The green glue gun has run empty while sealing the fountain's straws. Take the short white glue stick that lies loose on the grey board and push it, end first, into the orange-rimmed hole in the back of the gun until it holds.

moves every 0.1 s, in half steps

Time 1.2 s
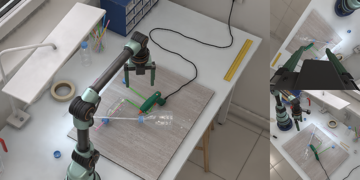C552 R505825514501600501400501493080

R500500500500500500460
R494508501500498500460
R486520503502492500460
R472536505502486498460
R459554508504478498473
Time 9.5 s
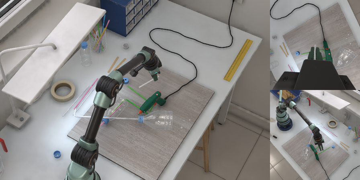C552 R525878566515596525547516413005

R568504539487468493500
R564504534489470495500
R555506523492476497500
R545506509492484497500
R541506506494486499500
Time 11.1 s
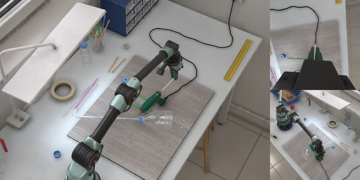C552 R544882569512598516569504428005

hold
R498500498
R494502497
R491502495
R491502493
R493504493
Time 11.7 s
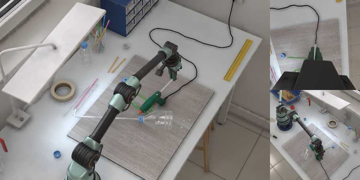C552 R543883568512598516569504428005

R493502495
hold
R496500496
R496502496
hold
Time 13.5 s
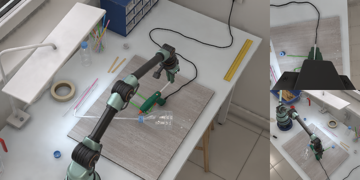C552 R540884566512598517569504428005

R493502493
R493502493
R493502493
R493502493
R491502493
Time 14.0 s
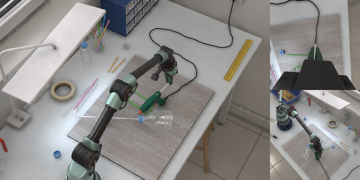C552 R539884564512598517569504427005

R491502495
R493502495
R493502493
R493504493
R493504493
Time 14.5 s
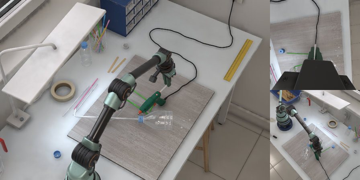C552 R537885562512598517569504427005

R491502493
R491502495500500500500
R493504495
R493502493
R491502493
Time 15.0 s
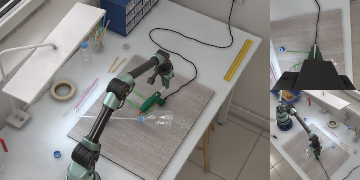C552 R534886560512598517569504427005

R493502495
R493504495
R495502494
R496502496
hold
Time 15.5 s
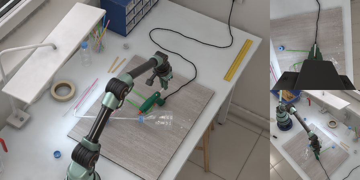C552 R533886559512598517569504427005

hold
R500500500
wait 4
R500504500
R500506500
R500510500
R500512498
R498512496
R495514494
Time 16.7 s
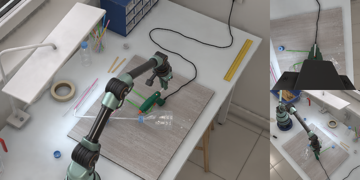C552 R533887559512598517569504427005

R493514495
R493514493
R493514493
R491514493
R493512493
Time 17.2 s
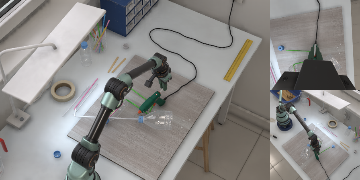C552 R532887558512598518569505428005

R493514493
R493514493
hold
R493514495
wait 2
R495510494
R496506496498500500500
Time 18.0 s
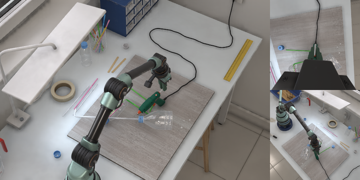C552 R532887558512598518569505428005

R498502498500500500500
R500500500500500500500
R502500502
R504500504
hold
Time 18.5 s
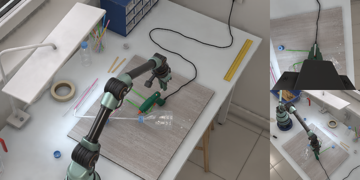C552 R532887558513597518569505428005

hold
hold
R500500502500500500519
hold
R500500500
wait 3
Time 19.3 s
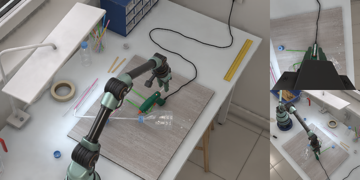C552 R532887558513598518569505428024

R500492498
R498478496502500500500
R495460494504500498500
R493438493508500495500
R493424491509500493500
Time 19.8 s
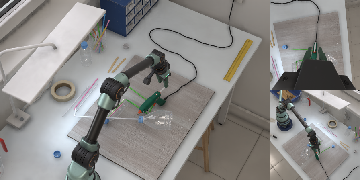C552 R531876557515596523569506428024

R495420490511500493500
R497430494511500493500
R498450496508500495500
R498474496504500498500
hold
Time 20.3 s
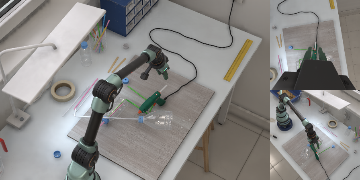C552 R531862556520593529569508428024

R500498500
hold
hold
hold
hold
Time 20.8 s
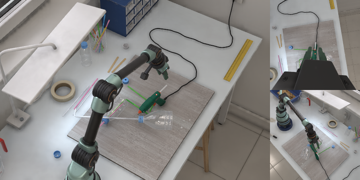C552 R531862556520593529569508428024

hold
hold
hold
hold
hold
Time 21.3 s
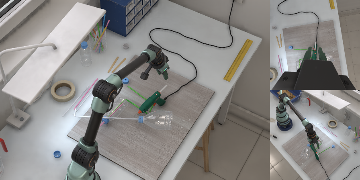C552 R531862556520593529569508428024

done
